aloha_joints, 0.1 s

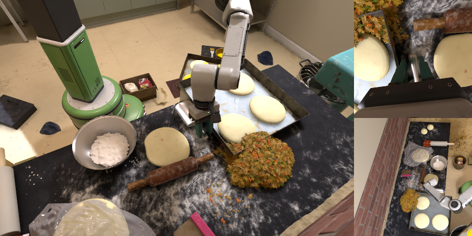R joints -9 81 107 93 -68 -63 133, 724 -333 44, 19 -18 -97, -71 -70 0, 33. Torso joints 492. Camera 714 -743 653, -14 58 -80, 96 28 4
[-0.148, 1.413, 1.875, 1.628, -1.187, -1.093, 2.325, 0.35, 0.492]

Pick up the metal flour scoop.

[-0.137, 1.389, 1.884, 1.593, -1.172, -1.077, 2.337, 0.35, 0.492]
